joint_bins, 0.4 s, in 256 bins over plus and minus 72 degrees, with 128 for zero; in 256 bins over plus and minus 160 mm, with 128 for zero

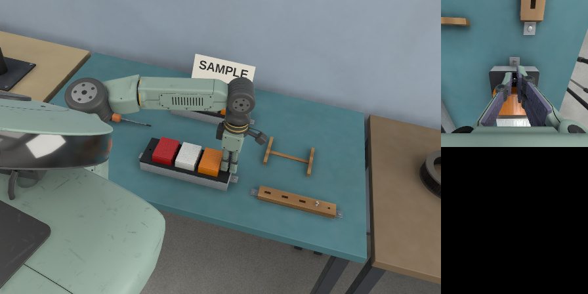R joints -42 106 81 106 72 94 13, 683 -105 59, 0 0 -100, -98 -20 0, 8. Torso joints 608. Base. Camera -64 -344 894, 67 25 -70, 43 -90 10

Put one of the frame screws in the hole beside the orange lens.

128 128 128 128 128 128 128 52 128 128 128 128
